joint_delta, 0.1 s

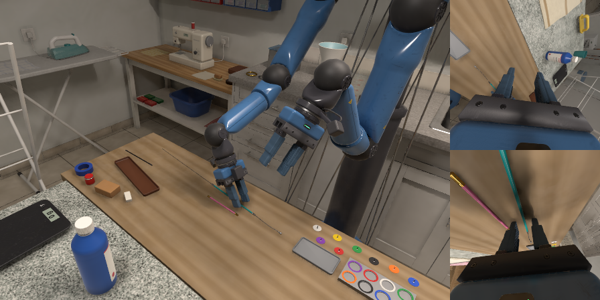R joints -34 38 39 33 -77 -94, 478 197 870, -27 46 -85, -86 -51 0, 29. L joints 23 6 139 3 -110 -114, 467 369 1130, 55 18 -82, 83 -11 54, 43. Torso joints 767. Camera 718 875 1517, -22 -81 -54, -97 24 4

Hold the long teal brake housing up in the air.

R500504486501508495500
